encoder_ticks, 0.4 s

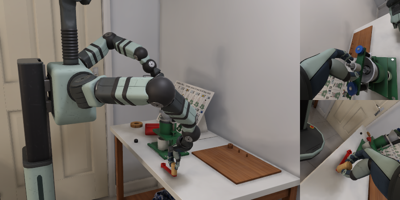R joints 109 59 39 103 27 -29 -132, 410 -248 54, -1 1 -100, 0 100 1, 19, tips 13 22 104, 20 54 105, 6 54 105, -8 34 53. L joints 126 23 62 106 42 0 -43, 514 16 252, 2 1 -100, -78 63 -1, 37, tips 13 -14 104, 20 -64 105, 5 -64 105, -8 -33 54. Torso joints 709. Base. Camera -131 -1227 609, 39 89 -24, 92 -40 0
3291,2718,2487,3225,2360,1713,552,19,13,22,104,20,54,105,6,54,105,-8,34,53,3476,2315,2756,3257,2527,2047,1563,37,13,-14,104,20,-64,105,5,-64,105,-8,-33,54,709,0,0,2048

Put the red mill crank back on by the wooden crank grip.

3446,2762,2523,3286,2497,1658,595,5,14,39,98,19,46,102,5,44,101,-8,34,50,3549,2373,2783,3252,2576,1953,1538,35,13,-15,104,20,-63,105,5,-63,104,-8,-34,56,709,0,0,2048
